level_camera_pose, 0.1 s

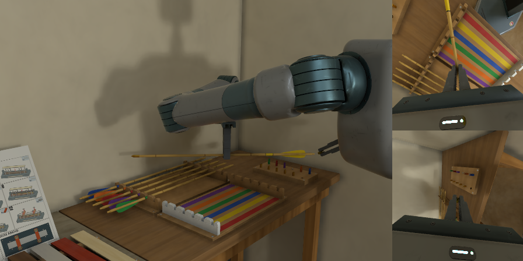R 496 440 1513, -66 53 52, 38 84 -39, 8. L 113 432 1430, 1 100 -1, 5 -1 -100, 7. Base. Camera 581, 0 23 97, 100 0 0
R624610628434553552538584461008 L528608607501600499505499400007 B500500500

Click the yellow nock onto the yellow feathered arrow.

R625607619432551553508576436000 L532608613500600500505500400000
